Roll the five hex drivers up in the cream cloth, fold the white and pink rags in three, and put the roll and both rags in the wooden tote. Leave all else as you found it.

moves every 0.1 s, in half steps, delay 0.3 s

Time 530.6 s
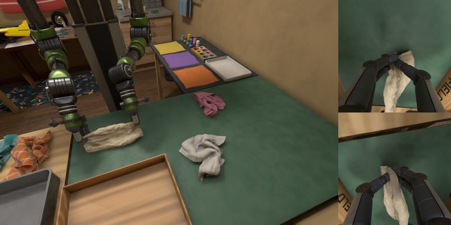C544 R402634347500600500472500596000t500490644i512502646m488504646e353568437 L455634368500600500538500408000t500506644i512499645m488493647e459568469

R493516514 L495516513
R494514517 L494514517
R493514519 L494514517
R493514521 L495514520
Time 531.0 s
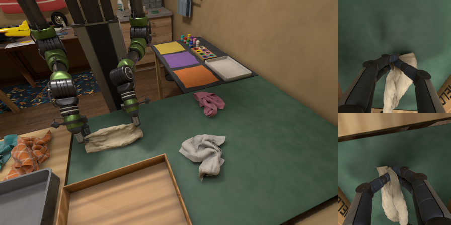C544 R401637348500600500472500596000t500490644i512502646m488503646e352568438 L455637368500600500538500408000t500506644i512499645m488493647e459568470

R493514521 L496514518
R493514521 L496512518
R493512519 L496512518
R493512519 L496512518
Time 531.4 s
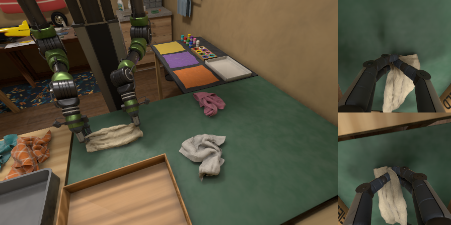C544 R400639351500600500472500596000t500490644i512502646m488503646e351568440 L455639371500600500538500408000t500506644i512499645m488493647e459568472

R494512517 L497512516
R495510515 L495510513
hold
hold
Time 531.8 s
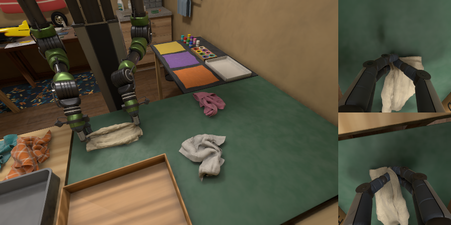C544 R399642354500600500472500596000t500490644i512502646m488503646e350568443 L454641374500600500538500408000t500506644i512499645m488493647e459568474

hold
hold
hold
hold
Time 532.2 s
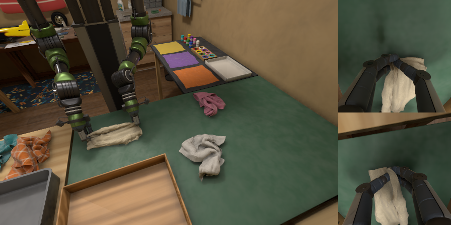C544 R399643355500600500472500596000t500490644i512502646m488503646e349568444 L453643375500600500538500408000t500506644i512499645m488493647e460568475

Rt500524487i500482490m500481489 Li500517490m500522488
Rt500516492i500491494m500489493 Lt500486491i500508494m500514492
Rt500499498i500508499m500506498 Lt500504499i500491500m500497498
Rt500488501i500519501m500518500 Lt500517501i500481501m500485499
Rt500485502i500521501m500520501 Lt500520503i500482502m500483500
Rt500486503 Li500482502m500485501
Rt500494501i500507501m500507501 Lt500506501i500491501m500494501
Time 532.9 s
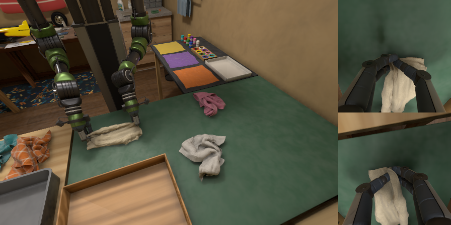C544 R399643355500600500472500596000t500490643i512504645m488505645e349568444 L453643375500600500538500408000t500506643i512498644m488492647e460568475

Li500496500m500499500
hold
Rm500499500
hold
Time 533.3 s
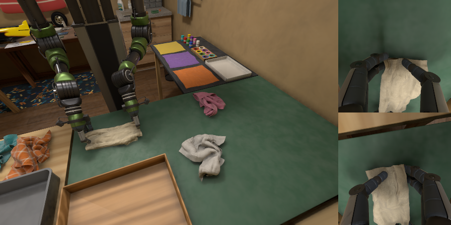C544 R399643355500600500472500596031t500475646i512523646m488523646e349568444 L453643375500600500538500408031t500525646i512478647m488476647e460568475

hold
R497494501t500501500i500499500 L501494503t500496499i500503499m500503499
R496486499t500511497i500491498m500492498 L504486501t500485495i500511497m500511497
R494478498t500521492i500483494m500484495 L508478503t500476490i500518494m500519494
R493472495t500526488i500478492m500479492 L510472501t500476489i500519493m500519493
R493472491t500517493i500485495m500485495 L511472498t500487494i500512496m500512496
R495472483t500485507i500510504m500509504 L513472488t500499502i500503501m500504500
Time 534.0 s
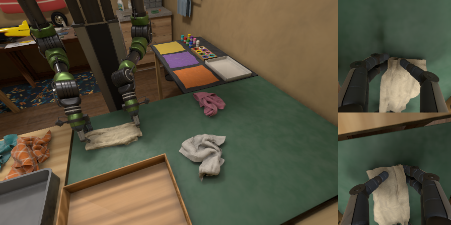C544 R398642355500600500472500596021t500481644i512519646m488519646e349568444 L454642375500600500538499408016t500516643i512483645m488483645e460568475

R500478475t500479509i500514505m500513505 L516478478t500504504i500498503m500501501
R505484474t500478508i500516505m500515505 L516484474t500505505i500496503m500499502
R505492480t500493502i500506502m500506502 Lt500505503
Rt500501500i500501500m500501500 L505496491t500514504i500489503m500489503
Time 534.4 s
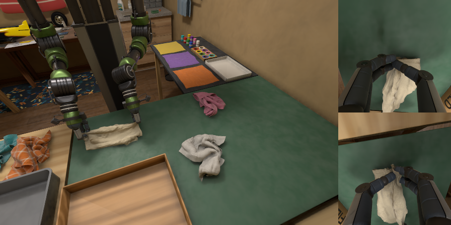C544 R397638353500600500472500596004t500490642i512511644m488511644e349568444 L456637374500600500539500408000t500504639i512494642m488492643e460568475

Rt500504499i500498499m500498499 Lt500513503i500489502
R499498502 Li500491502
Rm500499500
Ri500499500
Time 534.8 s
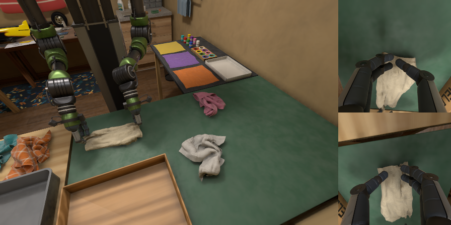C544 R398636350500600500472500596026t500478646i512521647m488521647e351568441 L457636371500600500539500408009t500513644i512487645m488487645e459568472

R500500500501502498500t500493500i500507500m500507500 L502500501499498502500t500507500i500493500m500492500
R497500497504506495500t500492500i500508500m500509500 L504500499498496506500t500509500i500491500m500490500
R493500491506512489500 L510500497499494510500i500492500m500492500
R488498485510520482500i500504500m500504500 L515500493497490516500
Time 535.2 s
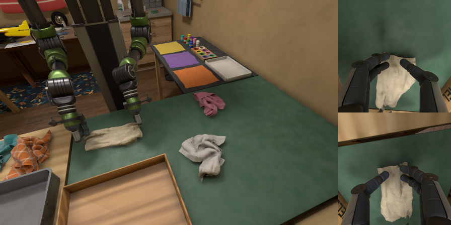C544 R398636350500600500472500596023t500479646i512520646m488520647e351568441 L457636371500600500538500408022t500520645i512481647m488481646e459568472

R485500482512526477500 L520500490495486520500
R484500480516530474500 L523500489494484523500
R482500479516530474500 L524500487496482524500
R483500477516530474500 L525500488496482524500
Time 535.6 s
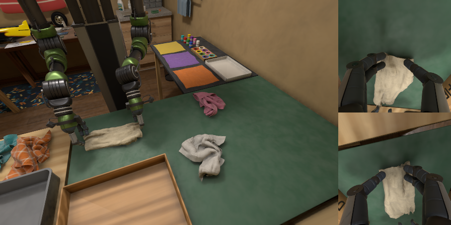C544 R397636348506600504479498598039t500471646i512527646m488528647e352568441 L459636370494600498542501409039t500529645i512473647m488473646e459568472

R483500477516530474500 L525502488496482524500
R483500477516532474500 L525502490494484523500
R483500481515530476500 L523500489495484521500
R486500485512524479500 L518500491496488518500
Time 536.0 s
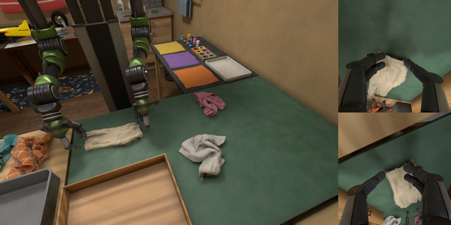C544 R395637345523597510495491599039t500471646i512528646m488528647e353568438 L463636368481598495551505414040t500529645i512472647m488472646e459568471

R489500488509518486500 L513500494497490514500
R494500494505510491500
hold
hold
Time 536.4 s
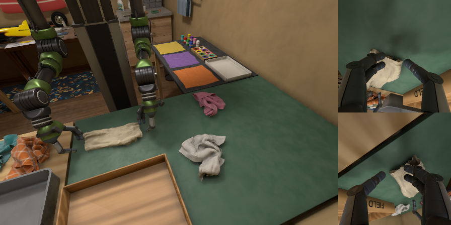C544 R392637341538592513509482598039t500471646i512528646m488528647e354568435 L466637365470595490557510418040t500529645i512472647m488472646e459568470

hold
hold
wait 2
L499500502
hold
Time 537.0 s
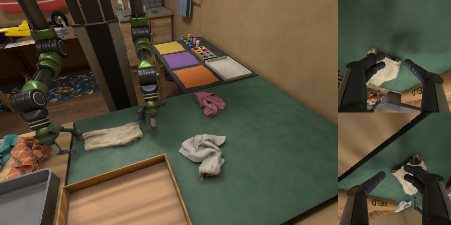C544 R392637341540591514512480597039t500471646i512528646m488528647e355568434 L466637365468594489558510419040t500529645i512472647m488472646e459568469

hold
R504498501496496505500t500507500i500493500m500493500 L495498496499502496500t500494500i500507500m500506500
R510498501495490509500t500513500i500488500m500488500 L493498491501506492500t500489500i500512500m500512500
R518498502490482516500i500488500m500488500 L488498481503510486500t500489500i500512500
R523498502486474521500t500504498i500497499m500497499 L485498476504514482500t500497499i500503499m500502499
R527498501485470524500t500512495i500490497m500490497 L481498470504516478500t500489496i500509497m500509497
R529498502484470526500t500504499i500498499m500497499 L479498469504516476500t500498500i500502500m500502500
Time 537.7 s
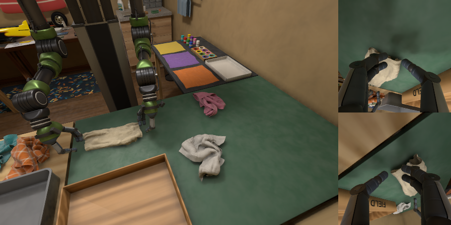C544 R393637341537592513509482598024t500480646i512521647m488521647e355568434 L466637364470595490557509418026t500522645i512480647m488479647e459568469

R529498502484470526500t500511497i500492498m500491498 L479498469504516476500t500489497i500509498m500509498
R529498502483470526500t500515494i500488496m500488496 L479500469504516476500t500484493i500514495m500514495
R529498502483468526500t500495503i500501502m500502502 L479498469504518476500t500501500i500501500m500500501
R529500502483470524500t500490504i500505503 L480500472504516476500t500508504i500494503m500494503
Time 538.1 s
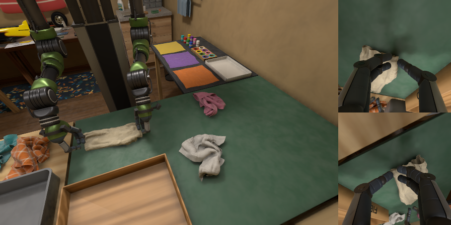C544 R397637341522597510495491599008t500488643i512513645m488513645e355568433 L463637359481598495550505414012t500514644i512486646m488486645e459568464

R525502502486474523500 L481502474505514480500
R520506503490480518500 L486506480503510484500
R514510503494486511500 L489510488501508490500
R508514503 L495514496
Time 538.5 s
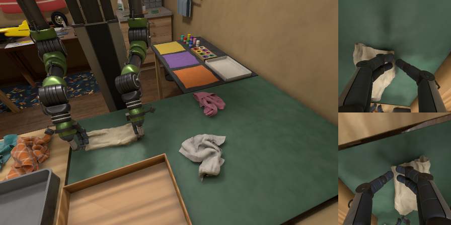C544 R401637340506600503479498598008t500487645i512512646m488512646e356568433 L460637354495600498542501409008t500513644i512489646m488488646e459567457

R503514503 L496512499i500499500
R503512503 L497510501500500500500
L497506501
hold
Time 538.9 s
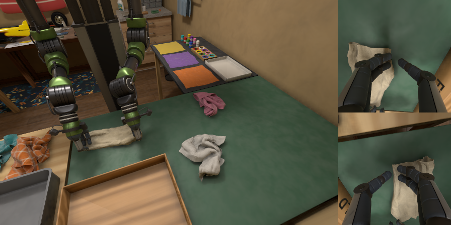C544 R403639340500600500471500596012t500485645i512514647m488514647e356568432 L459639352500600500538500408013t500516645i512486647m488485647e458567453

R499500502
hold
hold
R499500502 L501500504502500501500
R500502500504500501500 L500502506504500501500
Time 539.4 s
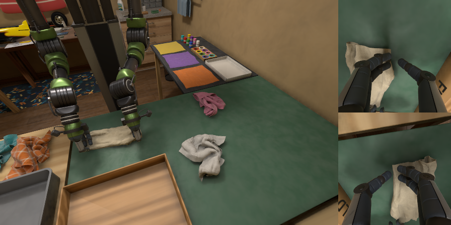C544 R404640341500600500471500596012t500485645i512514647m488514647e357568431 L458640352500600500538500408014t500516645i512485647m488485647e458567453

R502504501506500502500 L500506511508500503500
R503506499509500503500 L499508515509500503500
R503508499509502503500 L499510515509500503500
R500510500 L500508513508500503500
R499510502504500501500 L501508509
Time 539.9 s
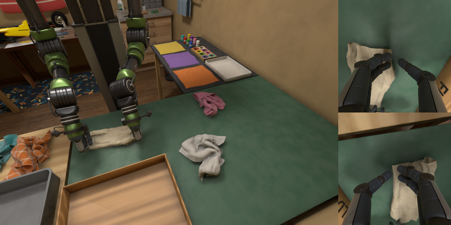C544 R404641341500600502471498596012t500485645i512514647m488514647e357568431 L458641353500600502538502408014t500516645i512485647m488485647e458566452

R499508502 L501508504
R499508502 L499510504
R499508502 L499510502
R499508502 L499508502
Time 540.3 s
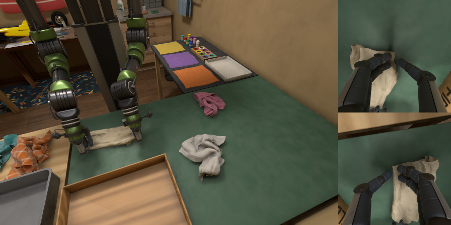C544 R404642340498600506472494596012t500485645i512514647m488514647e358568428 L458642355498600506538507408014t500516645i512485647m488485647e458566451

hold
R499504502 L500502500
hold
hold
